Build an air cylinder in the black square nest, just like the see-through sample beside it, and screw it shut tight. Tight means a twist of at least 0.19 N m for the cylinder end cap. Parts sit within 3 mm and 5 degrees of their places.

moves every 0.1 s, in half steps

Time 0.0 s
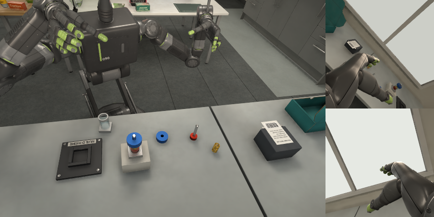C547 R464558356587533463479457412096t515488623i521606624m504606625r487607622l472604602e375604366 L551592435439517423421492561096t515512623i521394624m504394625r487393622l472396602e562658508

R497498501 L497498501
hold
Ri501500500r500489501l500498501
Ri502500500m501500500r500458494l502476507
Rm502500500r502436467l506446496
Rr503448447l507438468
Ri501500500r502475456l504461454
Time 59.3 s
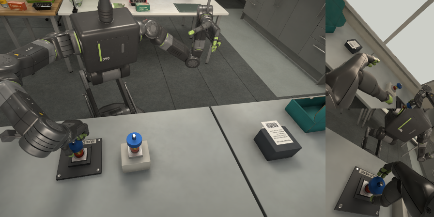C547 R438645336501600501491499600061t515509624i524585626m507584625r490540566l479539557e388596365 L551592435438517423421492561096t515512623i521394624m504394625r487393622l472396602e562658507

R499496502497400501500l501500502e579430515
R497494501497394501500l500500502e568434521
R497496501497390501500
R496498500499386502500e520466514
R496498498500386500500
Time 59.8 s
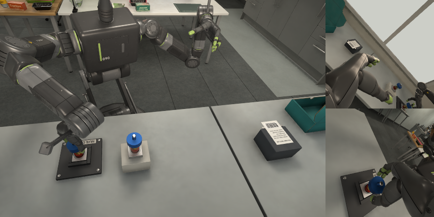C547 R438645336500600501414500552061t515509624i524585626m507584625r490540566l479539559e401583369 L551592435438516423421492561096t515512623i521394624m504394625r487393622l472396602e562659507

R496498500500386500500
R497498501498388499500
R497498501498386499500e457470515
R499498502500386500500
R499498502500388500500e429494510
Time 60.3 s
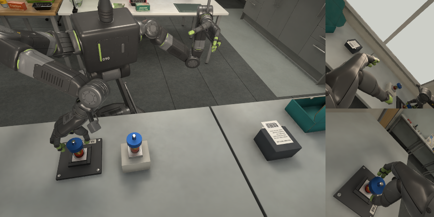C547 R438645336500600500410500457061t515509624i524585626m507584625r490540566l479539559e391575372 L551592435438516423421492561096t515512623i521394624m504394625r487393622l472396602e562659507

R497498501500388500500
R497498501501388498500
R497498501501388498500e393538511
R497498501501388498500
R497500501498416499500
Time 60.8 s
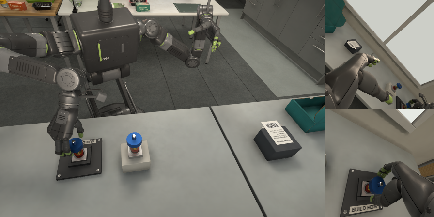C547 R438645336500600501475501403061t515509624i524585626m507584625r490540566l479539559e367582375 L551591435438516423421492561096t515512623i521394624m504394625r487393622l472396602e562658507

R497498501498456499500
hold
hold
hold
Rt500504500i500497500m500496500
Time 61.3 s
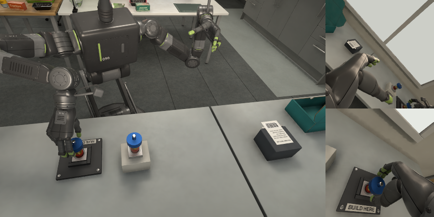C547 R438645336500600500495500400060t515509624i524584626m507584625r490540566l479539559e361584376 L551592435438516423421492561096t515512623i521394624m504394625r487393622l472396602e562659507

R497500501t500505500i500495500m500495500
Rm500495500
Rt499504500i500495500m500495500
Rt499504500i500495500m500495500
Rt500504500i500495500m500495500
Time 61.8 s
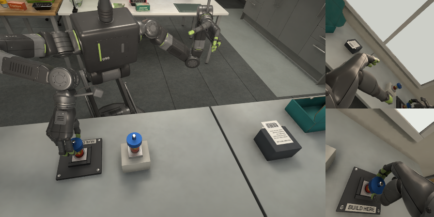C547 R438645336500600500494500400047t515515624i524577626m507577626r490540566l479539559e361584376 L551592435438517423421492561096t515512623i521394624m504394625r487393622l472396602e562658507

Rt500499500i500495500m500495500
Rt500501500i500499500m500499500
Rt500509499i500497499m500496498r500500499l500500499
R499498502t501517498i499494499m500494498r500500497l501500497
R499498502500510500500t501519497i499492499m499492498
R500498500500548500500t501517497i499492499r500500497
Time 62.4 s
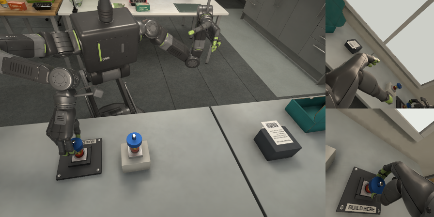C547 R438645336500600500492500400044t515517624i524575625m507576625r490540563l479539557e362584376 L551592435438517423421492561096t515512623i521394624m504394625r487393622l472396602e562658507

R498498499500588500500t501518497i499490499m499490498r500500497l501500498e584472478
R500498500500610500500i499490498l500500498
R499498502499614502500r500500497l500500498e602480480
R497498501499612502500i499491498r500500497l500500498
R496498503500614500500
